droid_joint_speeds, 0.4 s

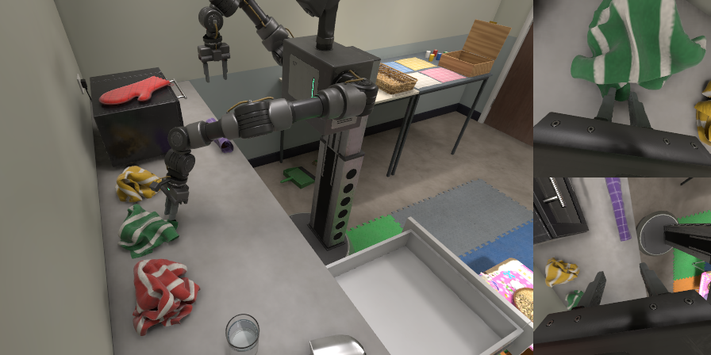R joints 145 21 -115 114 -67 45 -89, 430 -160 1272, 0 0 -100, -100 0 0, 60. L joints 93 4 -124 50 -56 4 -23, 739 170 951, 35 9 -93, 25 -97 0, 24. Torso joints 807. Camera 766 1016 1739, -33 -70 -63, -90 43 0

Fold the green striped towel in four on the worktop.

[0.00, 0.00, 0.00, 0.00, 0.00, 0.00, 0.00, 0.45, 0.02, 0.06, -0.07, 0.07, 0.18, 0.13, -0.41, 0.78, 0.000]
